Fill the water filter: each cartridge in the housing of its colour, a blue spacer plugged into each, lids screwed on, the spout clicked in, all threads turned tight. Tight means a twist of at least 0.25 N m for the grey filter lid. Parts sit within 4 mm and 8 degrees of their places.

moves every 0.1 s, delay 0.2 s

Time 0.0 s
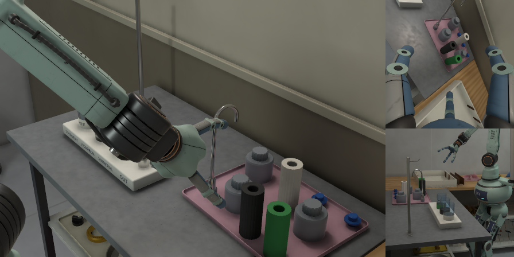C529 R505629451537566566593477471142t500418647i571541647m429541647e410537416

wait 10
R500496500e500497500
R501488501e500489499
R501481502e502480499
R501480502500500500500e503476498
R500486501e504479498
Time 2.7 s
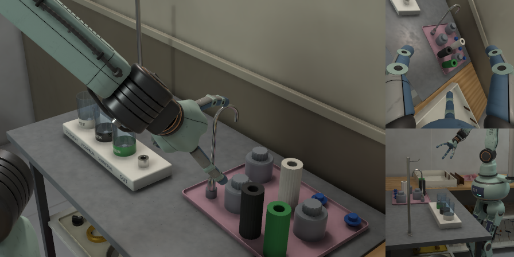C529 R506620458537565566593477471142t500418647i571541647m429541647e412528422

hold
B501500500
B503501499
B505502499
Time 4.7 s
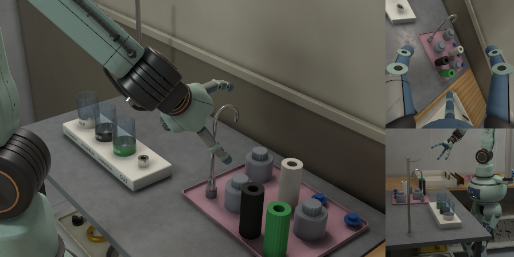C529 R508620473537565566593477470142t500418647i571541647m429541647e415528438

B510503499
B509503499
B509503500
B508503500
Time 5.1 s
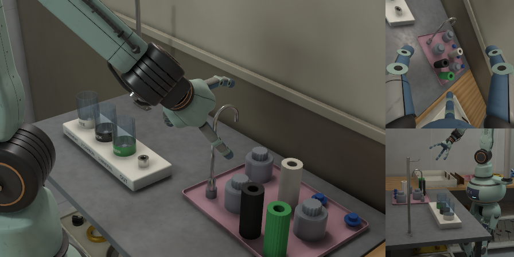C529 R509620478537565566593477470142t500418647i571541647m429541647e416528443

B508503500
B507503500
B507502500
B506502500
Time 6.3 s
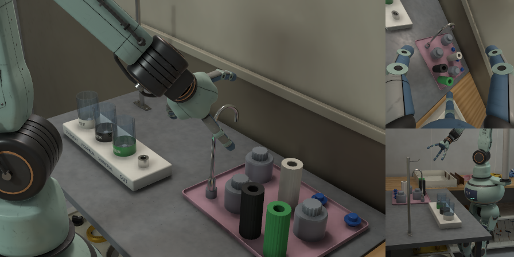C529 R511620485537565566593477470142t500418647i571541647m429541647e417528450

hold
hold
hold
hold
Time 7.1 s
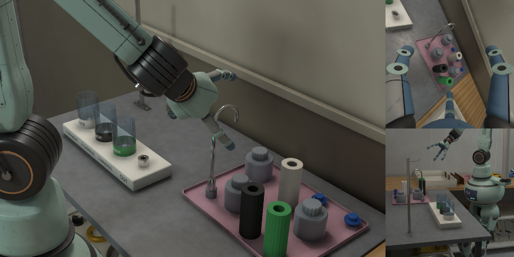C529 R511620485537565566593477470142t500418647i571541647m429541647e417528450

hold
hold
hold
hold
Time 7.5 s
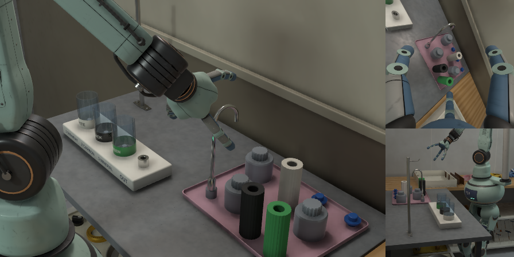C529 R511620485537565566593477470142t500418647i571541647m429541647e417528450

hold
hold
hold
hold
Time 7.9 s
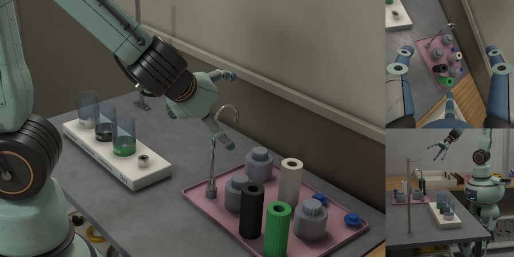C529 R511620485537565566593477470142t500418647i571541647m429541647e417528450

R508504505497496500500t500501500i499499500m501499500
R516509510495491500500t500509503i489494504m511494504
R520512512494489500500t500504500i496498500m504498500
R520512512493489500500t500504501i495497502m505497502
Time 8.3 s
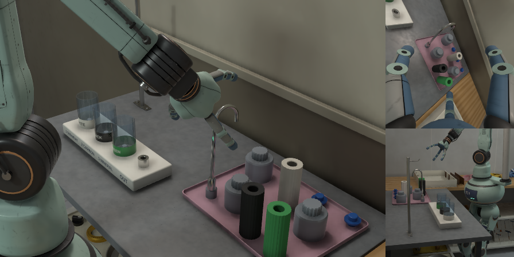C529 R513621487535567565594476475142t500419647i570540647m430540647e419527450

R518511513493489500500t500516503i479488504m521488504
R517511513494489499500t500502499i500500498m500500498
R517511512494489499500t500499498
R518511512493489499500t500496497i508505496m492505496
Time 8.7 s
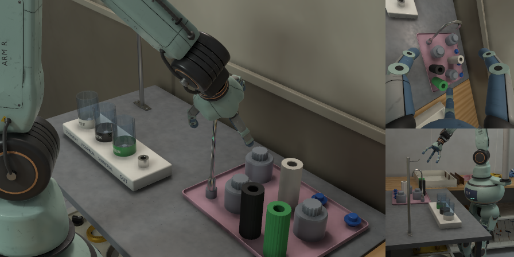C529 R521627492524574563597475493115t500432650i555532651m445532651e435527450

R517510511494490499500t500502499i501501498m499501498
R515510510494490498500t500506499i498499499m502499499
R515510509494489498500t500506499i497498499m503498499
R515509509494490499500i497498500m503498500
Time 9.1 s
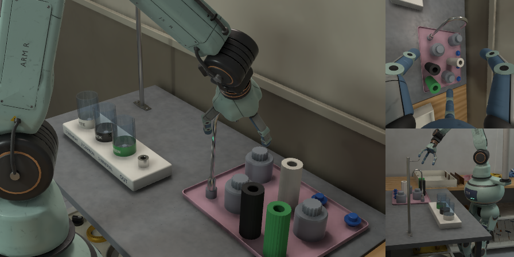C529 R528632497515579559596474512125t500430647i561535647m439535647e447529452

R515509509494490499500t500502500i496497500m504497500
R515508509494490498500t500506500i495497500m505497500
R514508508494490498500t500501500
R513508508494490498500t500507500i496498500m504498500
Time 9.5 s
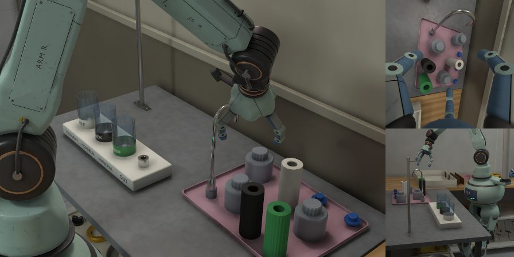C529 R534636501507584553592474529115t500435646i557533647m443533647e457533455

R513509508494490498500t500501500i495497500m505497500
R513508508494491498500t500507500
R512507507494491498500t500502500i495497500m505497500
R512507507494491498500t500507500i495497500m505497500
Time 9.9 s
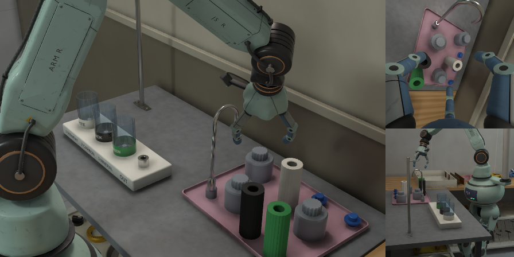C529 R540640504502589546586474545103t500441646i552530646m448530646e465537458

R512507507494491498500t500506500i495497500m505497500
R512506507494490498500t500507500i495497500m505497500
R512507507494490498500t500505500i495497500m505497500
R512507508494490498500t500505500i495497500m505497500
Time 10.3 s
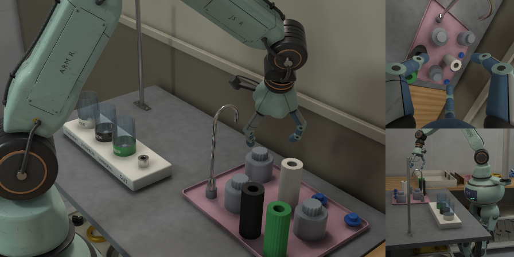C529 R545643507499593538578477559090t500448646i546527646m454527646e472541462

R512507508493489498500t500504500i495497500m505497500
R513508508493489497500t500508499i489494499m511494499
R514509509493488497500t500521496i474485493m526485493
R514509509492487497500t500506499i493496499m507496499
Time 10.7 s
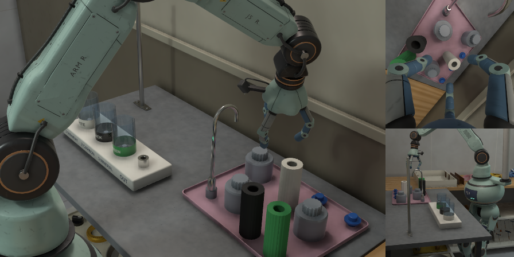C529 R550646511496596528566481573077t500454646i540523646m460523646e478546466

R515509511492487497500t500496501i506504501m494504501
R516510511491486497500
R516512512490486496500i508505502m492505502
R516513512490486496500
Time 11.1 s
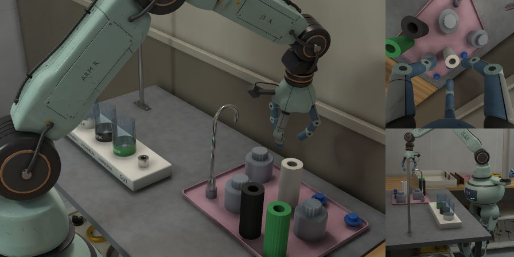C529 R556650515496599516550488586060t500461646i532519645m468519645e484552472

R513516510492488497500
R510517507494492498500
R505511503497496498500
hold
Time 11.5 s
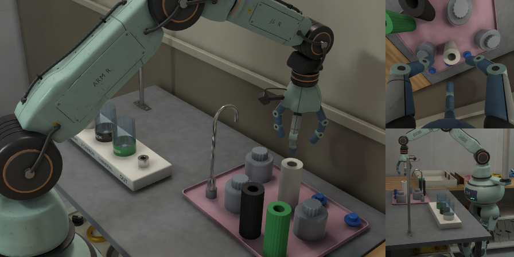C529 R561656519498600503533498594069t500458646i537522647m463522647e490562479

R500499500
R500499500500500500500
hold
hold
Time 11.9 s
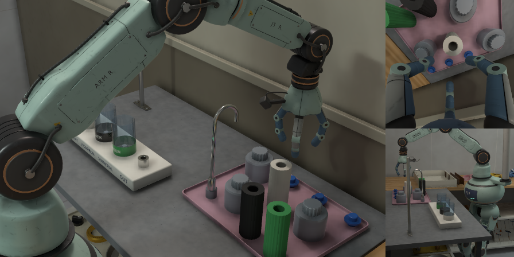C529 R563659519500600500530500595070t500458646i537522647m463522647e491564481

R498508501
R496517503
R495521504
R495521503
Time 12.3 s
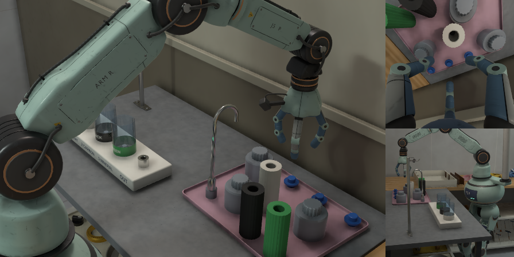C529 R562661519500600500530500596070t500458646i537522647m463522647e491564481

R496521502
R498519501
R499517500
R500516500
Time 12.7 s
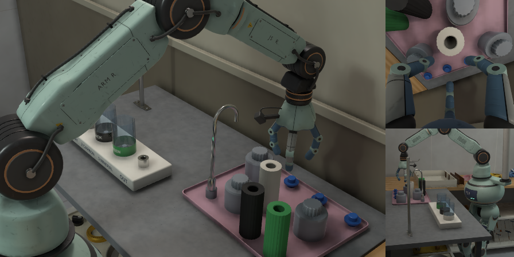C529 R560670521500600500530500595070t500458646i537522647m463522647e492567483

R500510500
hold
hold
Rt500504500i496497500m504497500
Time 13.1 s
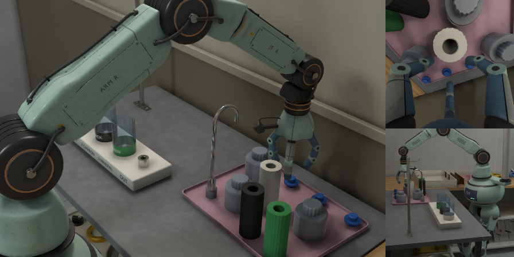C529 R560675521500600500530500595070t500458646i537522647m463522647e494569484

hold
Rt500504500i496497500m504497500
Rt500504500i495497500m505497500
Rt500504500i495498500m505498500
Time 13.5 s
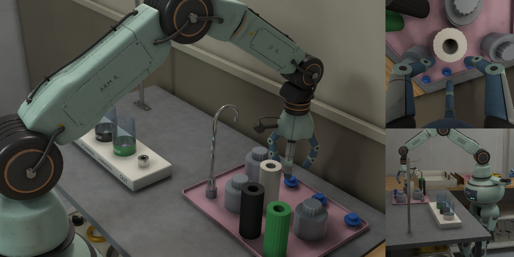C529 R560675521500600500530500595063t500461646i534520647m466520647e494569484

Rt500504500i495498500m505498500
Rt500504500i495497500m505497500
Rt500504500i496497500m504497500
Rt500504500i496497500m504497500
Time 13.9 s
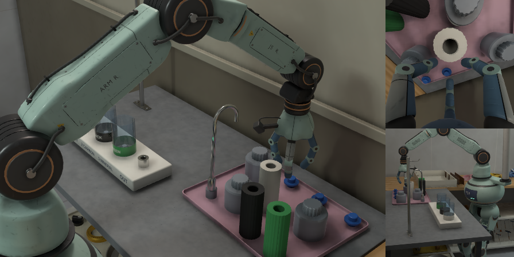C529 R560675521500600500530500595052t500466646i529517647m471517647e494569484

Rt500504500i495497500m505497500
Rt500504500i495497500m505497500
Rt500504500i495497500m505497500
Rt500504500i495497500m505497500
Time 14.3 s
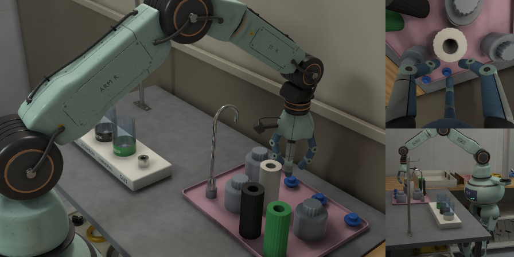C529 R560675521500600500530500595040t500471646i524513647m476513647e494569484

Rt500504500i495497500m505497500
Rt500504501i495497500m505497500
Rt500504501i495497500m505497500
Rt500505500i495497500m505497500
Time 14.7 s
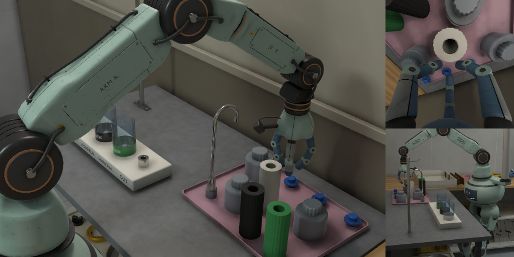C529 R560675521500600500530500595028t500476646i518510647m482510647e494569484

Rt500506500i495497500m505497500
Rt500506500i495497500m505497500
Rt500506500i495497500m505497500
Rt500506500i495497500m505497500
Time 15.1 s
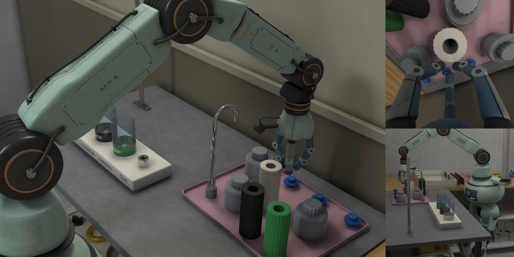C529 R560675521500600500530500595015t500482647i512507647m488507647e494569484

Rt500506499i495497499m505497499
Rt500506499i495497499m505497499
Rt500505500
Rt500505500
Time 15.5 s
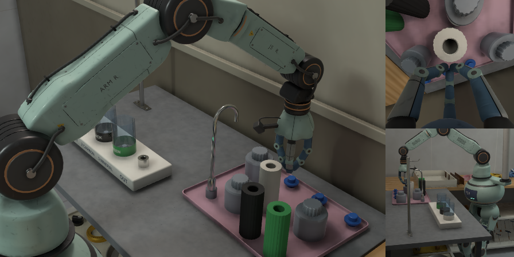C529 R560675521500600500530500595002t500489647i507504647m493504647e494569484

Rt500505500
Rt500504498i493496497m507496497
Rt500504497i492496496m508496496
Rt500504497
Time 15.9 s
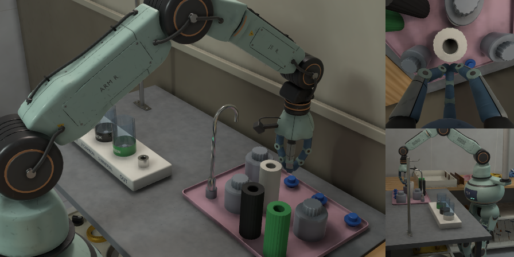C529 R560675521500600500530500595000t500492648i507504648m493504648e494569484

hold
Rt500505498i493496496m507496496
R500499500t500504498
Rt500494500i503502499m497502499
